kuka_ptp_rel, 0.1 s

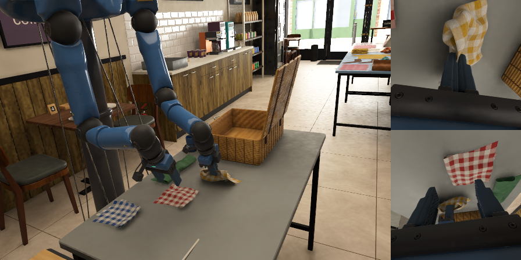R joints 12 0 104 28 -107 -95, 426 -186 936, 1 45 -89, -100 -1 -1, 61. L joints -32 20 65 -19 -96 32, 481 48 860, 0 37 -93, 0 93 37, 4. Torso joints 797. Base. Camera 997 -924 1451, -49 80 -34, 87 49 -7

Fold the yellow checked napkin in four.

R: PTP_REL {A1 0.26, A2 0.39, A3 0.11, A4 -1.26, A5 -0.72, A6 -0.81}
L: PTP_REL {A1 -0.44, A2 0.84, A3 -2.08, A4 -0.12, A5 0.87, A6 0.83}
L: GRIP(3.3)
